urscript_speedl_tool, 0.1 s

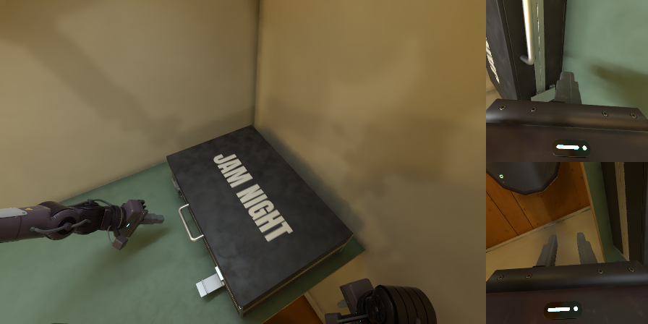R 236 627 101, -3 99 13, -24 -14 96, 31. L -265 684 370, 61 70 36, -61 71 -35, 0. Base. Head 10 48. Camera 768, 0 74 67, 100 0 0

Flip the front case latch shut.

speedl(in_tool([0.000, 0.000, 0.000, 0.00, 0.00, 0.00]), a=5) # right
rq_move(183) # right
speedl(in_tool([0.161, 0.025, -0.003, 0.00, 0.00, 0.00]), a=5) # left
rq_move(247) # left
set_base([0.000, 0.000, 0.00])
set_head([0.00, 0.00])
